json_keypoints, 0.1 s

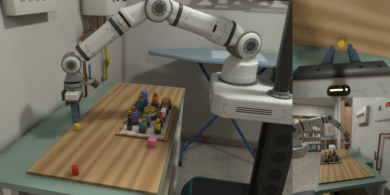R 695 276 72, 0 0 -100, -25 97 0, 35. Base. Camera 237 1168 544, 18 -91 -37, -98 -20 2
{"arm": {"points": [694.8, 275.9, 191.7, 701.8, 248.7, 71.8, 687.9, 302.4, 71.6]}, "base": [0.0, 0.0, 0.000]}

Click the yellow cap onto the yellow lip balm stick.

{"arm": {"points": [693.8, 275.9, 186.4, 700.9, 248.7, 66.5, 687.1, 302.4, 66.3]}, "base": [-0.1, 0.0, 0.000]}
